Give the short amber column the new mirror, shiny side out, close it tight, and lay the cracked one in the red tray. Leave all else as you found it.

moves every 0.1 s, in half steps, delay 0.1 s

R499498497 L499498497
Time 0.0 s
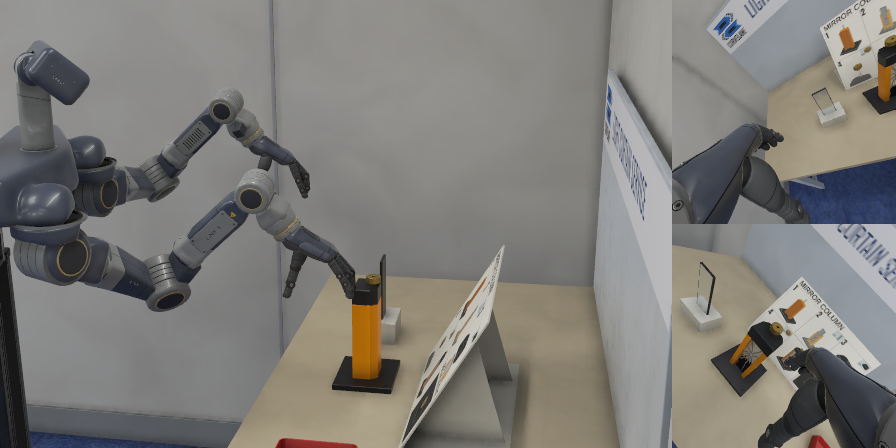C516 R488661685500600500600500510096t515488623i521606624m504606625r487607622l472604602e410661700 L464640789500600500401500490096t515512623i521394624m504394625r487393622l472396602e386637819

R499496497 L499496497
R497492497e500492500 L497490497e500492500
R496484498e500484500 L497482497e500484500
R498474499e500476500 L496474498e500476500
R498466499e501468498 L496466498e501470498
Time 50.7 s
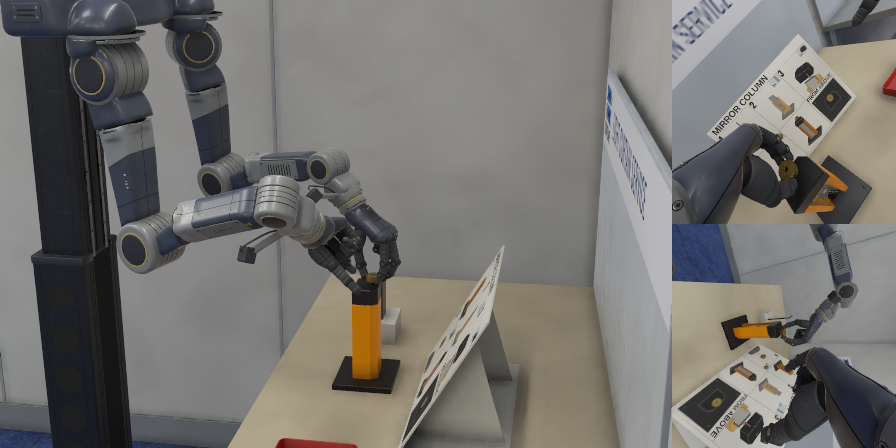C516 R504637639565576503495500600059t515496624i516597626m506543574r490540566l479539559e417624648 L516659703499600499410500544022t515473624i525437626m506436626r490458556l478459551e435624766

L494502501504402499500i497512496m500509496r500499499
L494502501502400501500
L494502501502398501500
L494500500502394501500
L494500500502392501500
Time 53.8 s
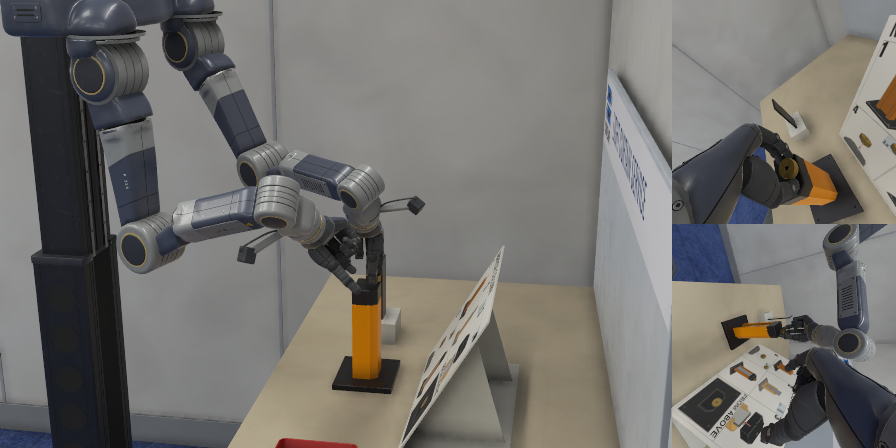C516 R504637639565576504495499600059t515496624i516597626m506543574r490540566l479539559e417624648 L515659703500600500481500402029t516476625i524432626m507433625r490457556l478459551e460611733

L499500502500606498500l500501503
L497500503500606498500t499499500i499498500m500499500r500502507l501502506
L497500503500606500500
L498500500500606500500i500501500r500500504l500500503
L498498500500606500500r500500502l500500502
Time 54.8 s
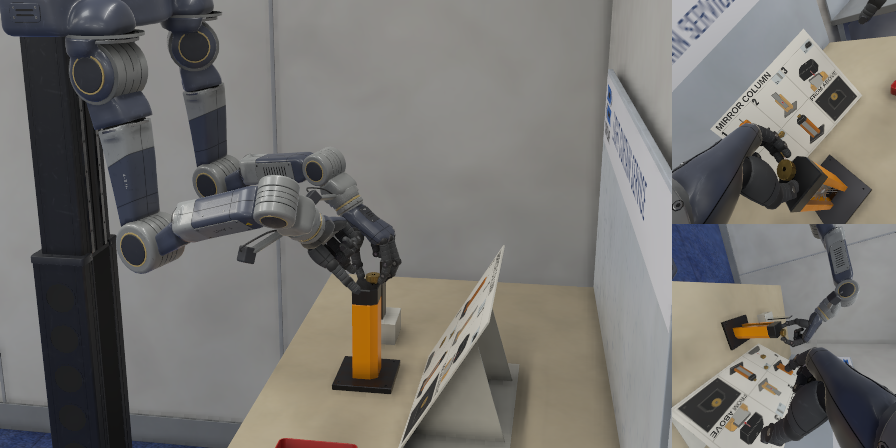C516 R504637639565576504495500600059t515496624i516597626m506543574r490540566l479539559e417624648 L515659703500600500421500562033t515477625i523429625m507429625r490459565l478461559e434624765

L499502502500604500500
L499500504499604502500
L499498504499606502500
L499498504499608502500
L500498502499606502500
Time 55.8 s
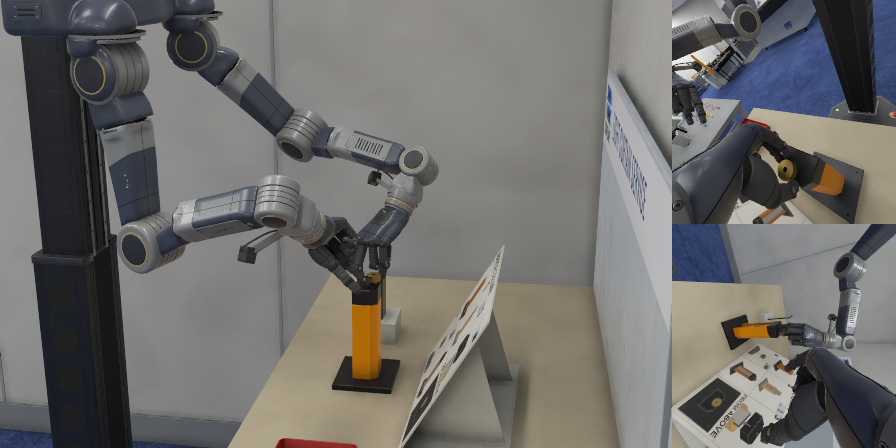C516 R504637639565576503495500600059t515496624i516597626m506543574r490540566l479539559e416624648 L515659703500600500583500556033t515477625i523429625m507429625r490460566l478461559e481598761

L498498500500534500500
L497498503500520500500
L497498503
hold
hold
Lt500494500i500505500m500505500
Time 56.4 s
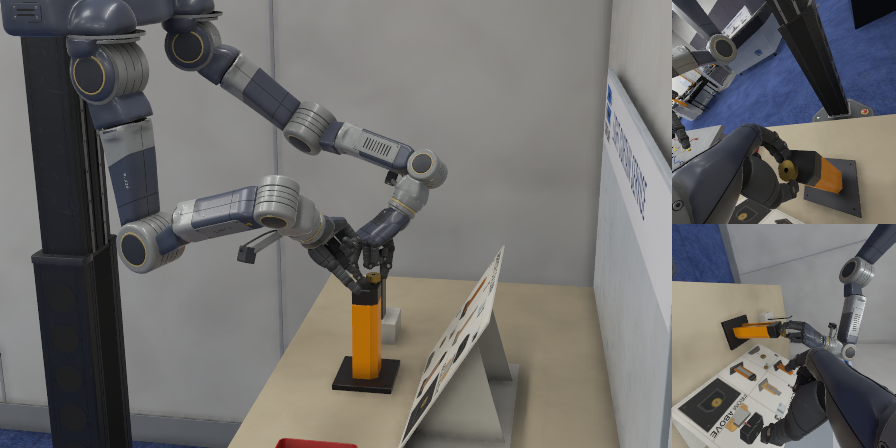C516 R504637639565576503495500600059t515496624i516597626m506543574r490540566l479539559e416624648 L515659703500600500591500542033t515477625i523429625m507429625r490460566l478461559e483595757

hold
Lt500497500i500505500m500505500
Lt500500499i500505500m500505500
Li500505500m500505500
Lt500496499i500501499m500501499
Lt501488498i500502499m500502498r500499499
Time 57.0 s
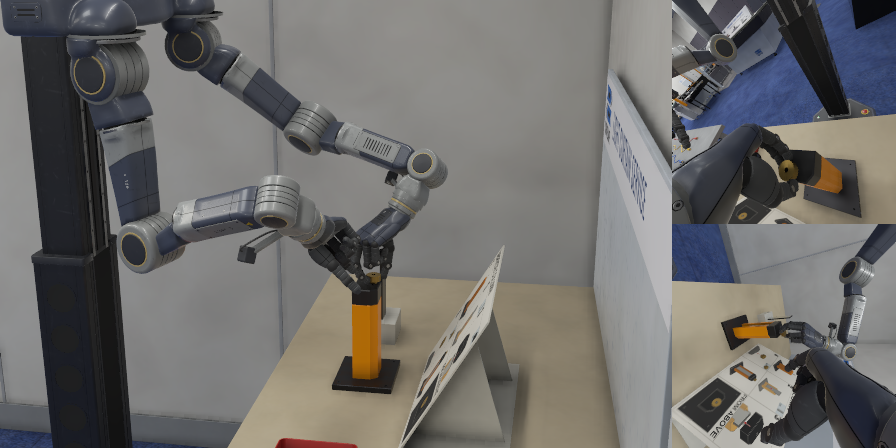C516 R504637639565576503495500600059t515496624i516597626m506543574r490540566l479539559e416624648 L515659703500600500591500542025t515476624i524436626m507436626r490460566l478461559e483595757

Lt501481496i499505498m499505497r500500497l501500497
L498498500500496500500t502479495i499508498m499508497
L496498501500484500500t502481495r500500497
L496498499500464500500t502482495r500500497l501500498e486516533
L496500499500434500500l500500498
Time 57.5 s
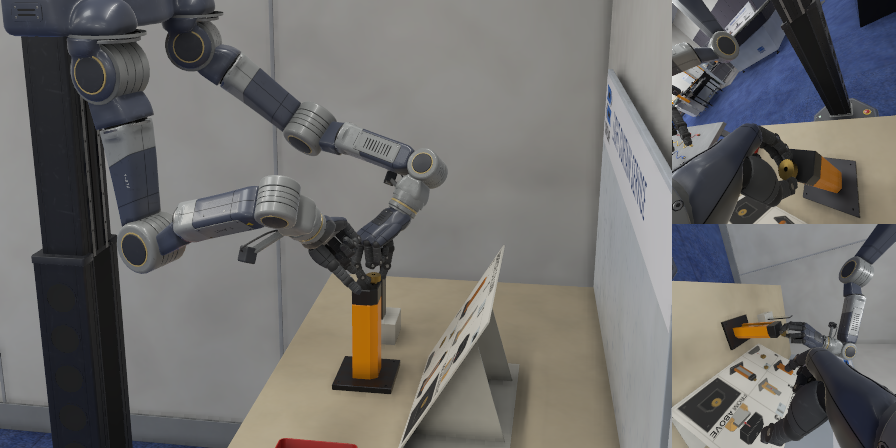C516 R504637639565576503495500600059t515496624i516597626m506543574r490540566l479539559e416624648 L516659703500600500588500547022t515473624i524436625m506436625r490460563l479461556e483596758

L496500501500410500500r500500497l500500498
L496500501500398498500l500500498
L496500501500394498500r500499497l500499498e407564550
L496500501500392500500
L496500501500392500500
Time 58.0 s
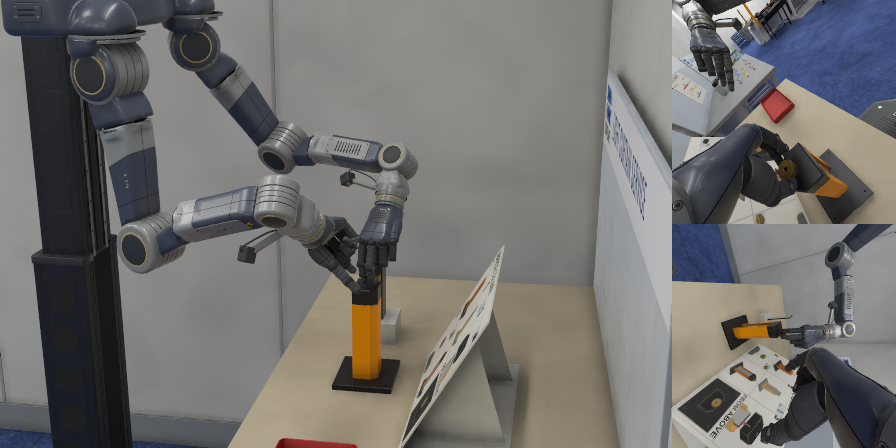C516 R504637639565576504495500600059t515496624i516597626m506543574r490540566l479539559e417624648 L516659703500600501527499596022t514473624i524436625m506436625r490460559l479460553e465610773

L496500501500392500500r500499498l500499498
L496500501500394500500
L496500501502394500500
L498500499501394498500t504483495i498509497r499498499l500499500e431522449
L496500501501396498500e454514450
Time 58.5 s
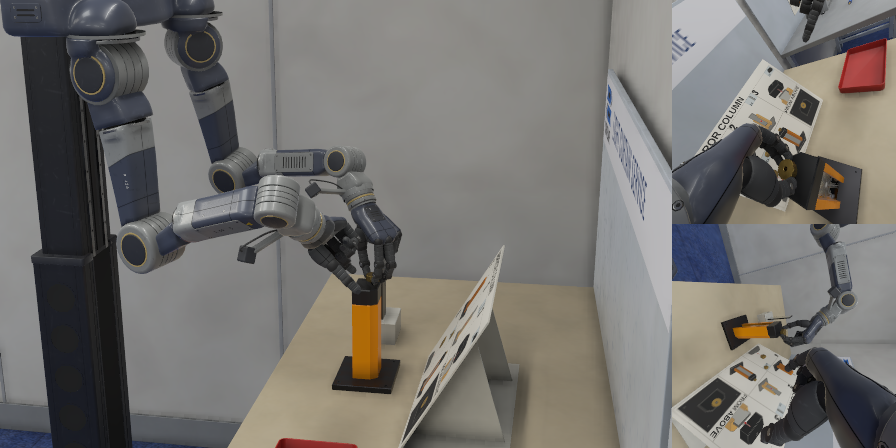C516 R504637639565576503495500600059t515496624i516597626m506543574r490540566l479539559e417624648 L515659703499600500433500574022t514472624i524436625m506435625r490459556l478459551e439623768

L496500501502400500500e485504458
L496502501502402500500e518498465
L496502501502400500500
L496500501502396501500
L496500501502392501500
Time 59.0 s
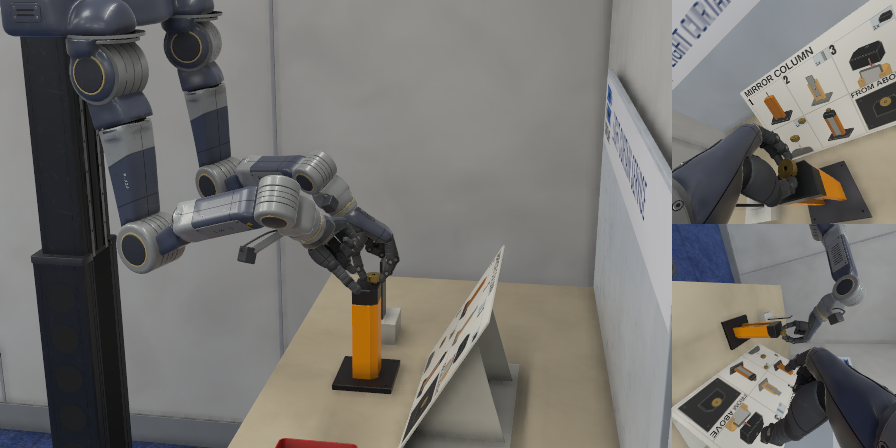C516 R504637639565576503495500600059t515496624i516597626m506543574r490540566l479539559e417624648 L516659703500600498402500479022t515472624i524435625m506435625r490457556l478458551e441623756

L496500501504392501500
L496500501504394501500
L496500501502394500500t500484495
L496498501500394500500
L496498501500410502500
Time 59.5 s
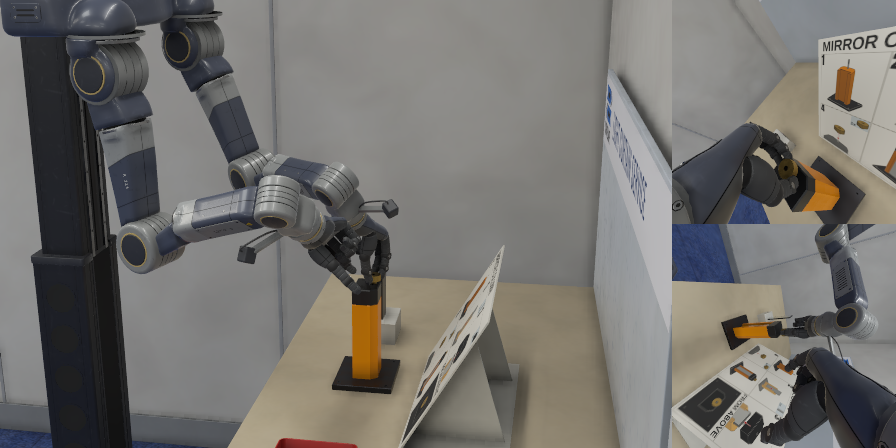C516 R504637639565576503495500600059t515496624i516597626m506543574r490540566l479539559e417624648 L516659703501600500457500410022t517472624i524435625m506436625r490457556l478458551e456615740

L496498501500432502500
L496498501500454500500
L496498501500470498500
L496498501498484499500t499484496
L496498501498496500500
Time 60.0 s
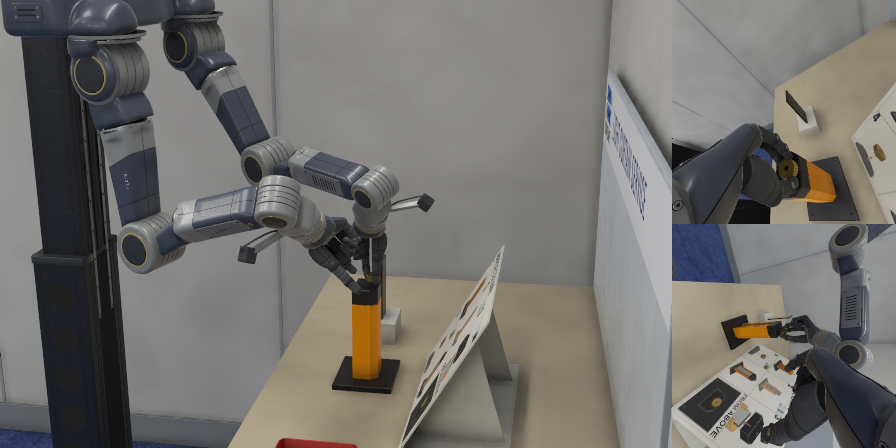C516 R504637639565576503495500600059t515496624i516597626m506543574r490540566l479539559e417624648 L516659703500600501515501401022t517472624i524435625m506436625r490457556l478458551e463607728

hold
L496500501
Lt498484495
L496496501e494500493
L496494501e488500485
